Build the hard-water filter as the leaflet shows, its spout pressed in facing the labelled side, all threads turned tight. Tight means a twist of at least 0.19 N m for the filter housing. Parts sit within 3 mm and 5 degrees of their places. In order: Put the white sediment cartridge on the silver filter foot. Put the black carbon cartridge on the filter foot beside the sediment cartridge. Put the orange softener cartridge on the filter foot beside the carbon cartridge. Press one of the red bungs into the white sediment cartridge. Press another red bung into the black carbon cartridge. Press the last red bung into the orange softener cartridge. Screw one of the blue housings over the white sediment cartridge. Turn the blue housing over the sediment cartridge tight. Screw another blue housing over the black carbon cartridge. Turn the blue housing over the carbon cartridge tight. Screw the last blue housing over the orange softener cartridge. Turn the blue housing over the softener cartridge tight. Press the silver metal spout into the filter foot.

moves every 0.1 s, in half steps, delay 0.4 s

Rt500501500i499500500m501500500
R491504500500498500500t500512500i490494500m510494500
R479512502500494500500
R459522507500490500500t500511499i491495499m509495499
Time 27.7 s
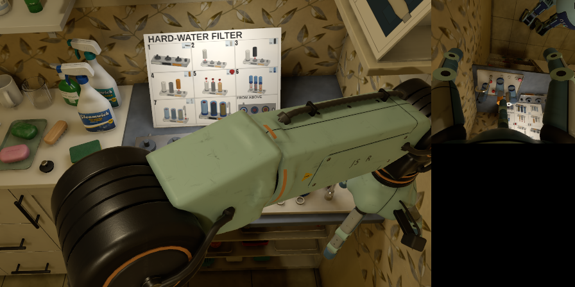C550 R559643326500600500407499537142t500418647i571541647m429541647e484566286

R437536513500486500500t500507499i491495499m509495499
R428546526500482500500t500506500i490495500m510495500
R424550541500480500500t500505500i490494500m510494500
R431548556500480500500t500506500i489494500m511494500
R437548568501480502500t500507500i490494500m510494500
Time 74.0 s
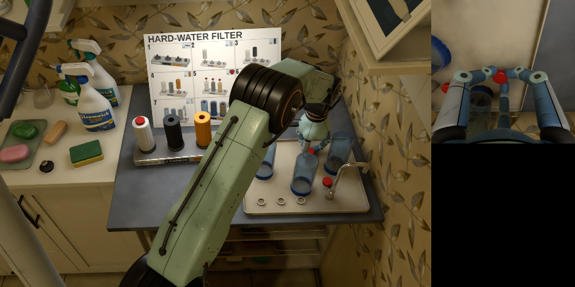C550 R564720427500600500549500587021t500479646i512507643m484513646e521610368

R428434522
R421436521
R418440520t500510496i497498499m508487495
R416448514t500511496i496497498m510486494
R412452512t500512495m510486493
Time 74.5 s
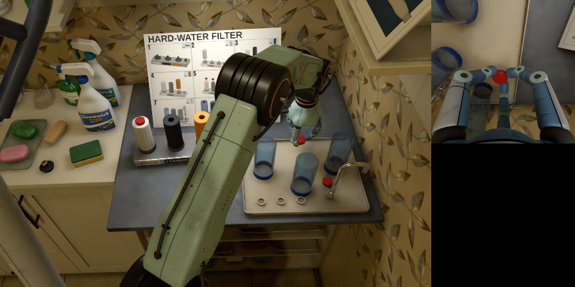C550 R554707430501600501549499587022t500479646i512507643m483513646e514602366

R408458507
R404464504
R404468500
R403468498
R402468499
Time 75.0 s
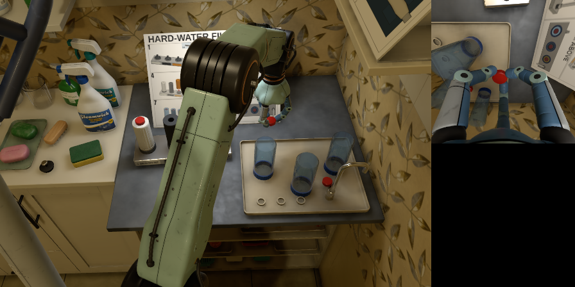C550 R531691435501600500549499587021t500479646i511506643m482512647e501591362

R401470502499500503500
R401474502
R401478502
R401488502m509485493
R398498501
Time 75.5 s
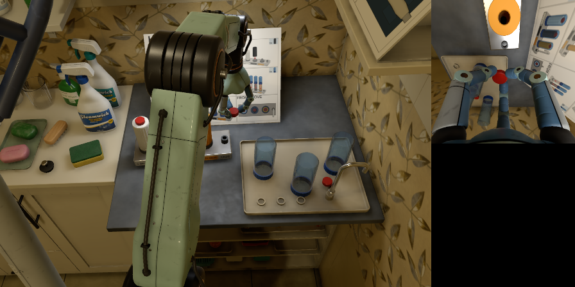C550 R504682435501600500549499587021t500479646i511506643m482512646e489584357

R407510501
R418518500
R442520499i498498499m510486493
R464516500
R485510501
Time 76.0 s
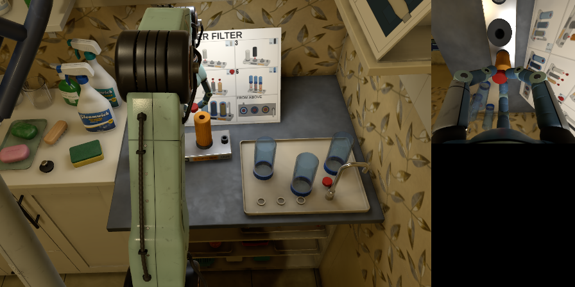C550 R474678435501600500549500587021t500479646i511506643m482511646e477582356

hold
R500500500
hold
R500502500
R500506500495500498500
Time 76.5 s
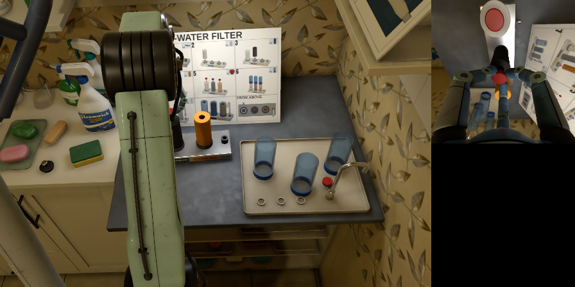C550 R462682435500600500549500587021t500479646i511506643m482511646e474583357

R500510500490500494500
R501514502493500495500i499498499
R500516500
R500514500498500501500
R500512500
R500508500
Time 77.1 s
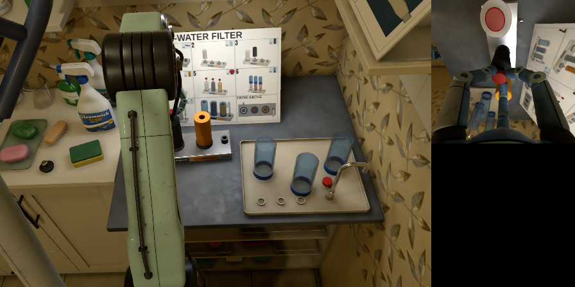C550 R462683435502600496549502587021t500479646i511506643m482511646e473584359

hold
hold
Rt500509496i500498499m509491495
Rt500503499i500499500m503496499
R498500501t500499500i501501500m499500500
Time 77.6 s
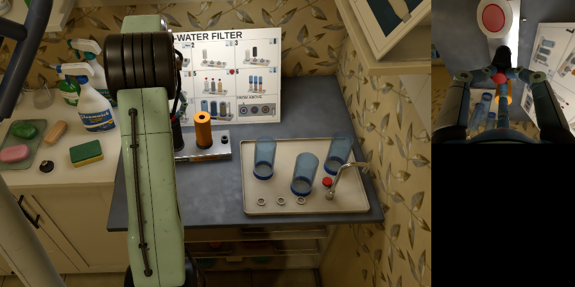C550 R462686435502600494549504587021t500479646i511506643m482511646e473586361

Rt500497500i502502500m497501500
Rt500495500i504503501m495502500
Rt500490499i512507502m490504499
Rt500492500i512507503m492504500
Rt500496500i510506502m495502500
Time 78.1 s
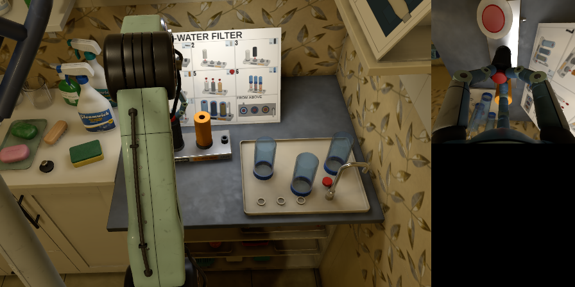C550 R462686435502600494549504587024t500477647i512506643m481512647e473586361

Ri506504501
hold
Ri502501501
hold
hold
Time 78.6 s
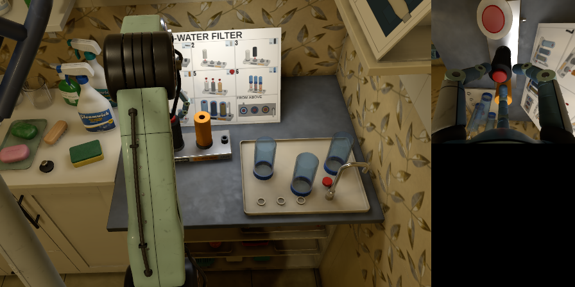C550 R462686435502600494549504587046t500468647i525514646m472516647e473586361

R501484502t500488500i511506500m490506500
R509470500500496500500
R539470494498478501500
R575480490497458504500
R599488490496446506500
R607494488496442506500
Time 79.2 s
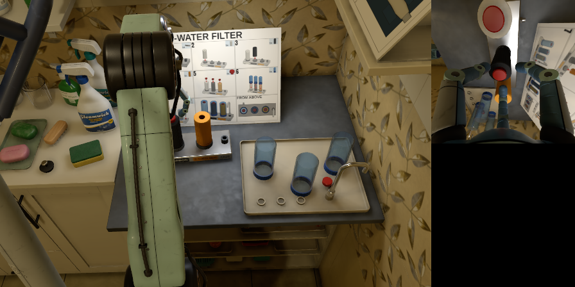C550 R462684435502600494549504587058t500462647i532518647m468518647e473586361

R611500486496438506500
R607502486496438506500
R607502488495438504500
R609504487496440506500
R609504487496440506500
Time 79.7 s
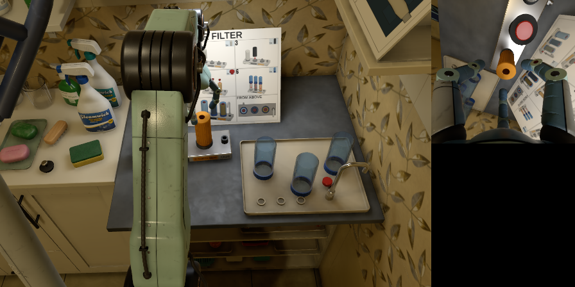C550 R486680432500600493506507600072t500456647i538522647m462522647e481583357

R607504486496438506500
R608506485499438507500
R608508485500438509500
R608506483497438508500
R607504482499440507500
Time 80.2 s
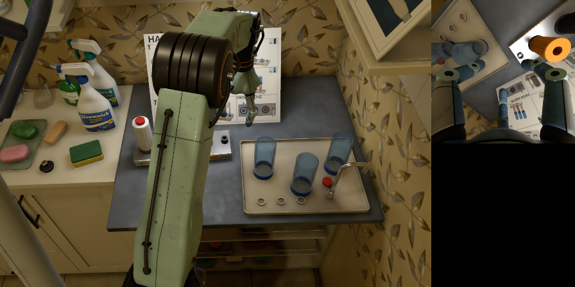C550 R518681428498599489445508583072t500456647i538522647m462522647e495586358

R608500479500440509500
R606496475500440509500
R607494473500442509500
R601494471500444509500
R597494471500446509500
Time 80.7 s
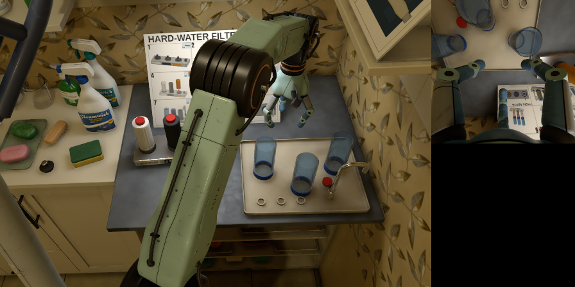C550 R548682423495599487408501539072t500456647i538522647m462522647e509594360

R589494472499450507500
R569496478501462506500
R542500486502476504500
R519502493500488500500
hold
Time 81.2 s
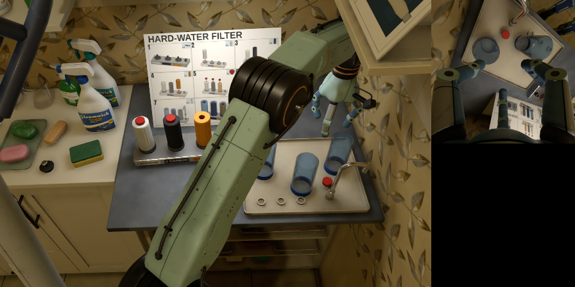C550 R573680416493599485401492492072t500456647i538522647m462522647e521602361

hold
R501514502
R503528501
R504544500
R504554500
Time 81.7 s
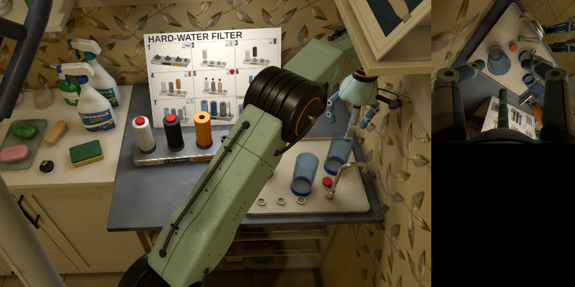C550 R581680414494599484403490477072t500456647i538522647m462522647e527607360

R502548499
R500534500
R498518501
hold
hold
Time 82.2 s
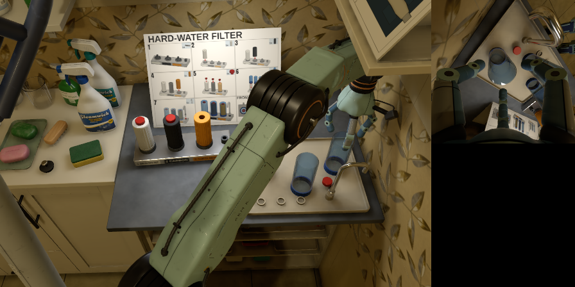C550 R582691414494598484403490477072t500456647i538522647m462522647e528610362

hold
Rt500505500i496498500m504498500
hold
Rt500505500i496498500m504498500
Rt500505500i496498500m504497500
Rt500505500i496498500m504497500
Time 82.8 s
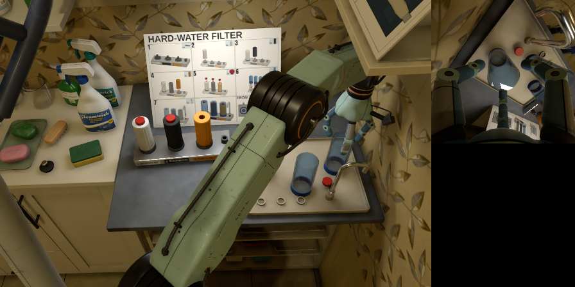C550 R582694414494599484403490477071t500457647i538521647m463522647e529611362

Rt500505500i496498500m504497500
Rt500505500i495498500m501500500
Rt500508498i490494497m510494497
Rt500516494i480488492m521488492
Rt500522491i472483487m530483486
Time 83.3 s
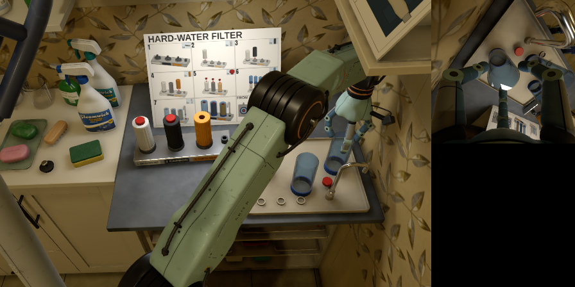C550 R582694414494599484403490477058t500464647i533519647m467518647e529611362

Rm529484487
hold
R501498502
R497494508
R491490518
R483492535
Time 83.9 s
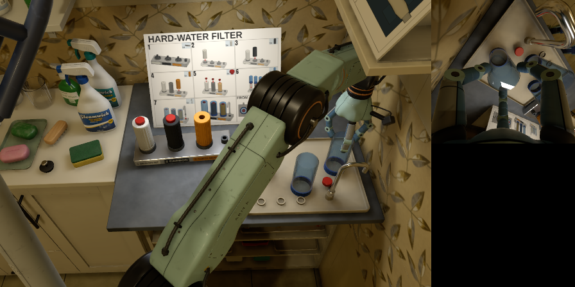C550 R582694414494599484403490477054t500467646i531518646m469518646e529611362

R480496550
R477500553
R478502551
R483506537
R489510523
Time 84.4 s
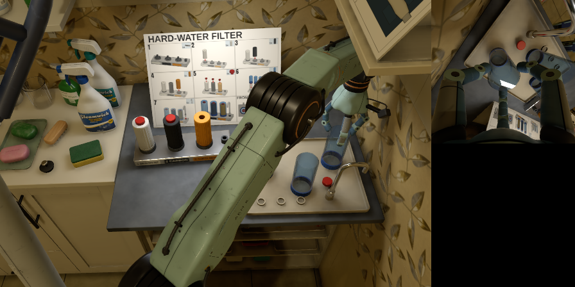C550 R579692420494599484403490477054t500467646i531518646m469518646e528613364

R496506511
hold
R500500500
hold
Rt500515495i479489492m522488492
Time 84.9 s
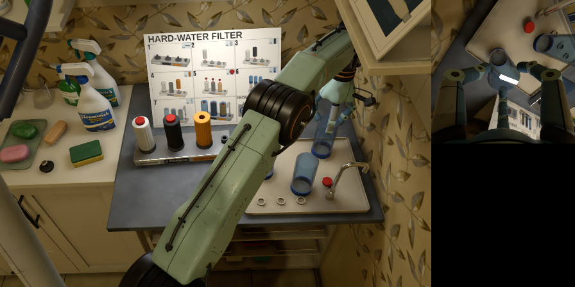C550 R575694430494598484403490477054t500467646i531518646m469518646e527622371

Rt500505498i493496498m508496498
Rt500499500i501500500m499500500
Rt500497500i503501500m497502500
Rt500496500i504502500m496502500
Rt500491500i507504500m494504500
Ri505503500m496503500
Rt500495500m498502500
R500498500i500501500
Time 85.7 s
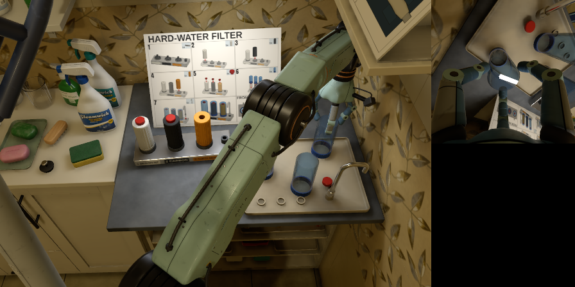C550 R575694430494599484403490477058t500465646i533519646m467519647e527623371

R500484500500502500500
R500470500500510500500
R499460494496538495500i500499500
R499458489492564493500
R497466488491578491500
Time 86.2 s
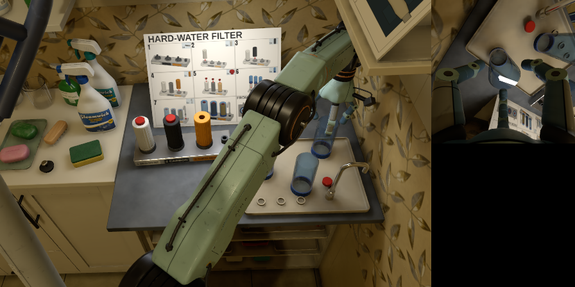C550 R575693430494599484403490477072t500456646i538522646m462522646e527623371

R496476487490584489500
R497482484489588487500
R497486484489590487500
R496490482488586488500
R495490480488588488500
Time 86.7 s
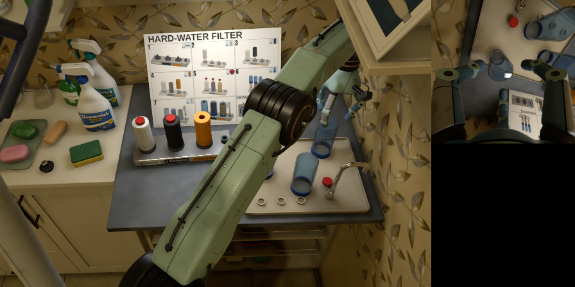C550 R575684428492598483402495520072t500456646i538522646m463522646e527621370

R495492480487586486500
R495494480487588486500
R495498480487586486500
R496500478484586486500
R496502478484586486500
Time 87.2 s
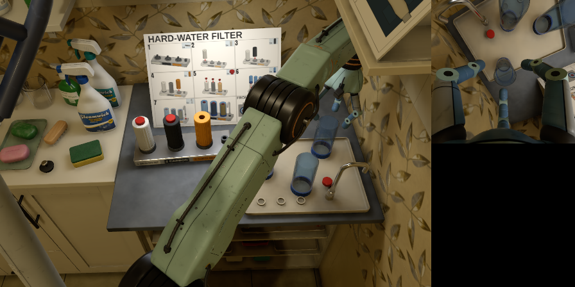C550 R573680424488597481449511586072t500456646i538522646m463522646e527617368

R494502478484586486500
R494504478481586485500
R497506479481584485500
R497508479481586483500
R496508478481586483500
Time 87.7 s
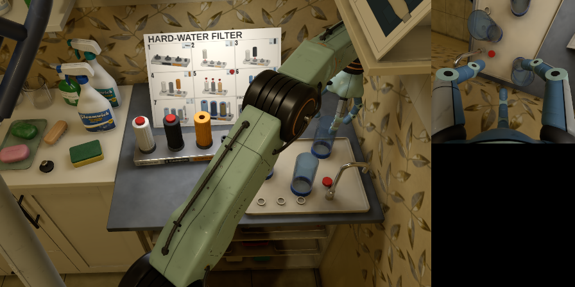C550 R572679418484596478530526592072t500456646i538522646m463522646e527612365

R496510478481584483500
R496512478480584481500
R496514478480584481500
R498516477480584481500
R499522476478584482500
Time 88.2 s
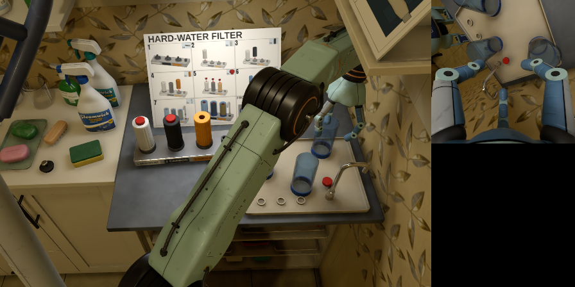C550 R570681412480595476590528534072t500456646i538522646m463522646e527609362

R501528475477584480500
R505538473474584479500
R508550471477580480500
R512568474481568483500
R512576479484552486500
